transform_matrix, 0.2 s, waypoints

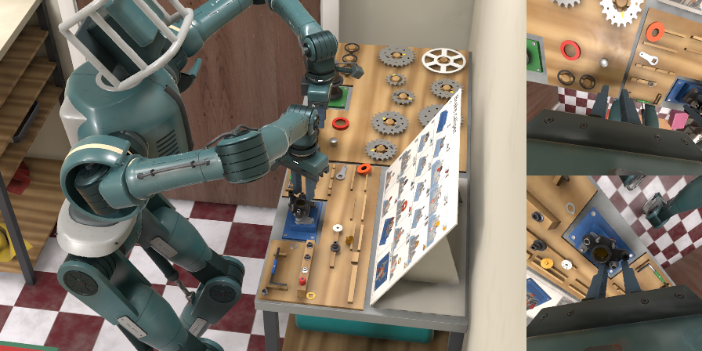R 405 26 64, 1 0 -100, -86 50 0, 26. L 418 232 112, -1 0 -100, -1 -100 0, 21. Base. Camera 630 -1411 1428, -16 73 -67, 98 17 -5
right matrix: -0.503 -0.865 0.005 0.405 -0.865 0.503 0.005 0.026 -0.007 -0.002 -1.000 0.064; gripper: 0.026
left matrix: 1.000 -0.011 -0.005 0.418 -0.011 -1.000 -0.001 0.232 -0.005 0.001 -1.000 0.112; gripper: 0.021
base: 0.000 0.000 0.000

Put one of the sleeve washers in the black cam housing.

right matrix: -0.502 -0.865 0.005 0.405 -0.865 0.502 0.003 0.026 -0.006 -0.003 -1.000 0.063
left matrix: 1.000 -0.011 -0.005 0.418 -0.011 -1.000 -0.001 0.232 -0.005 0.001 -1.000 0.111
